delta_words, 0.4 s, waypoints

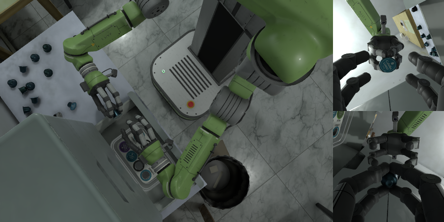R -174 995 81, 54 -1 -84, 43 -85 29, 0, tips 19 -5 147, 18 8 147, -18 7 147, -18 -5 147. L -119 999 34, -61 9 78, -36 85 -38, 54, tips 19 35 146, 18 -35 146, -18 -35 147, -18 35 146. Base. Camera 1230, 0 100 8, 100 0 0

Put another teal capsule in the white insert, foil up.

R right 8 up 4 near 2 tipnear 3 tipright 2t499505498i500493497m500493497r500508497 L left 7 up 2 away 12 tipaway 2 cw 1 tipleft 3 close 1t500500500i500500500m500500500r500500500 B500499500
